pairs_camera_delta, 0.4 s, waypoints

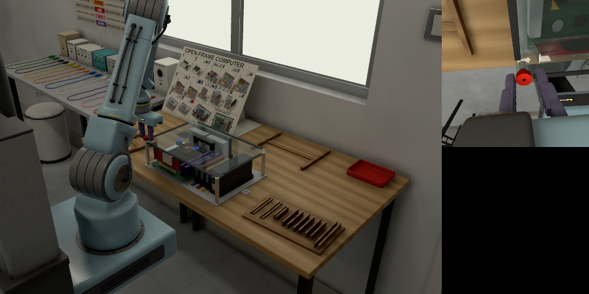R -258 -42 1431, 0 89 46, 80 28 -54, 28. Base. Camera 742, 0 -89 -46

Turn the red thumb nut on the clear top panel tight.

position x=-3 y=+6 z=-11 rotation rx=+0.2 ry=-48.5 rz=-25.3 | base forward=+0 left=+0 turn_left=+0.0
